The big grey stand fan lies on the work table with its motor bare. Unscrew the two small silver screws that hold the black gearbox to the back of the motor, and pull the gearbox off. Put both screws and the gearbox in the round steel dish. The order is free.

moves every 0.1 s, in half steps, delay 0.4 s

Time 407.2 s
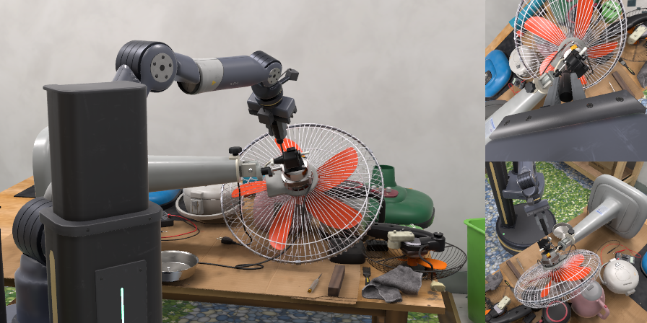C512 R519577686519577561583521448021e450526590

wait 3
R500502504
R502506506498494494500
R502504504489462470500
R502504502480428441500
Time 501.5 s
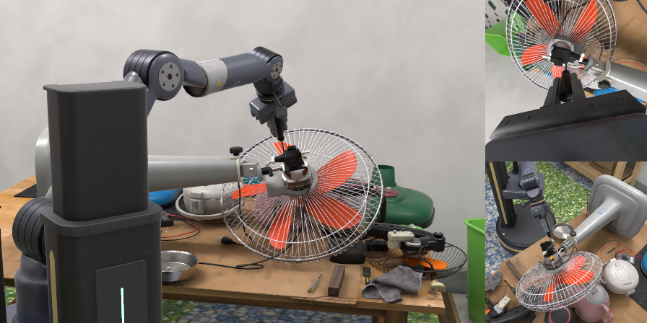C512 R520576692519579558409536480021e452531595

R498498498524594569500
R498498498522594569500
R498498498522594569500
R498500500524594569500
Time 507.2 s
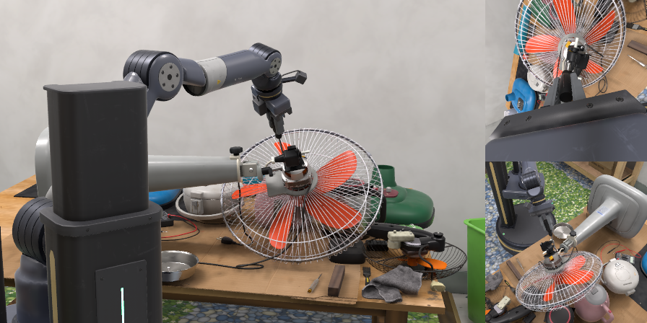C512 R518573693518579558547545424021e451531596

R512480498528582569500
R516484495526582567500
R518488493524582569500
R522494489524580569500
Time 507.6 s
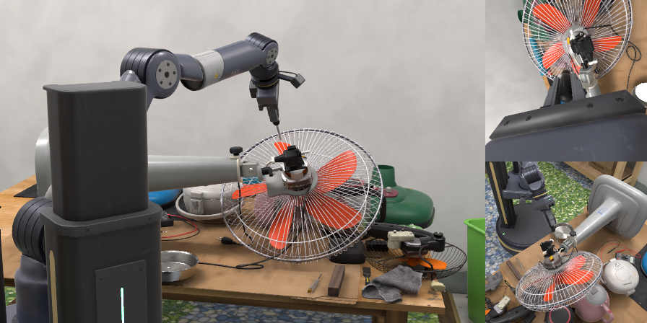C512 R517565695518575564475566429021e451530595

R524498487524580569500
R526500487526580569500
R527502485526582571500
R529506483524580569500
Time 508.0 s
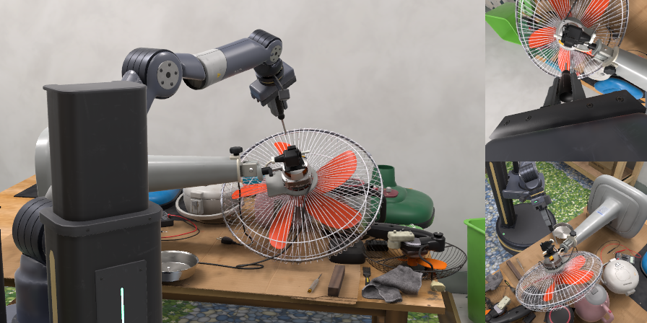C512 R521562694520572566414545477021e453531594

R529508481524582569500
R527512481524578569500
R529514481526582571500
R527516481524580569500
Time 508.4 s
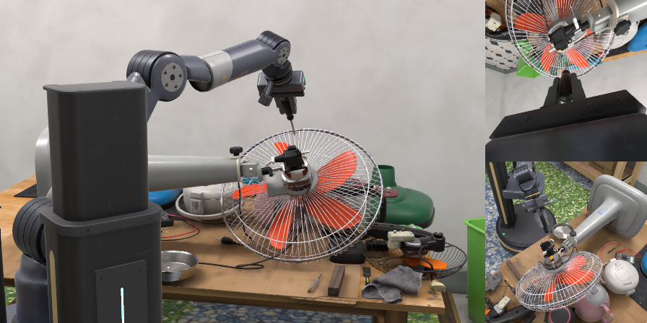C512 R527563691523572566408494538021e455532593

R525516481524582569500
R521516479526580569500
R519518481526580569500
R515518482524580571500
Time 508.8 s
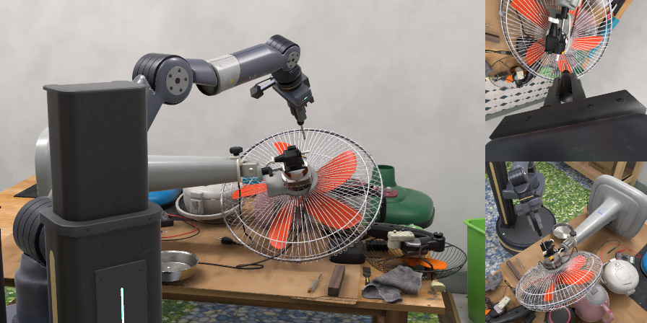C512 R534566687525572565460447575021e458534593

R513520484524580571500
R508518486524580569500
R502516488522580569500
R494516492522580571500
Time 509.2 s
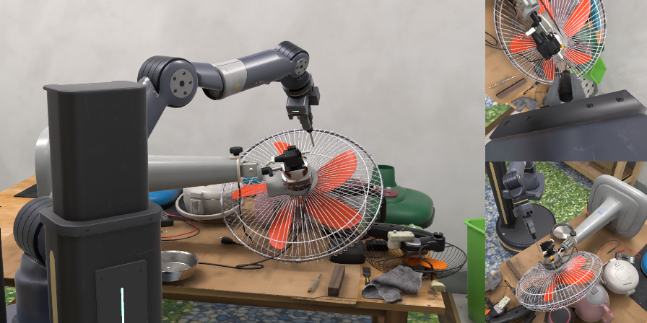C512 R539570683525574563538433564021e461535592

R490516496522578571500
R484514499520578573500
R480512501518576571500
R478506503514564559500
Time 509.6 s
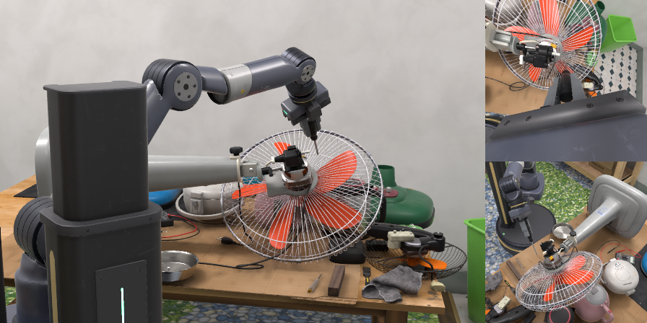C512 R540575681523576561592462513021e462536591

R482502503509544540500
R488500502505522522500
hold
hold
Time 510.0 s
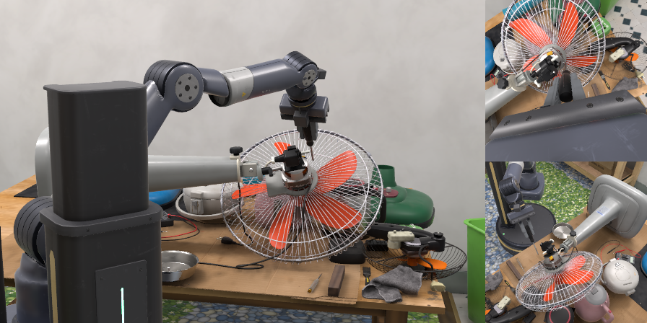C512 R537578681517578561589515457021e462536592

hold
hold
hold
R498498500500502500500
